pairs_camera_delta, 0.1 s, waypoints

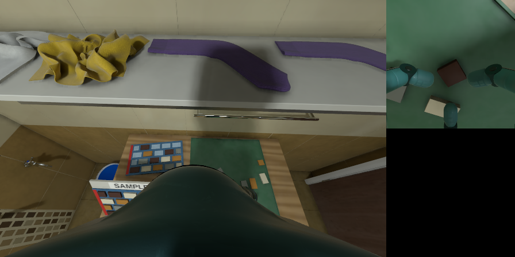R 242 381 694, 1 54 84, -100 7 -3, 47, tips 0 -31 136, 27 16 137, -28 16 136. Base. Head 0 57. Camera 833, 0 -54 -84

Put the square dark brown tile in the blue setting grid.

position x=-1 y=+0 z=+1 rotation rx=+0.4 ry=+0.2 rz=+0.5 grip=+1 thumb thumb_x=+0 thumb_y=+0 thumb_z=+0 index index_x=+0 index_y=+0 index_z=+0 middle middle_x=+0 middle_y=+0 middle_z=+0 | base forward=+1 left=+0 turn_left=+0.0 | head pan=+0.2 tilt=+0.0
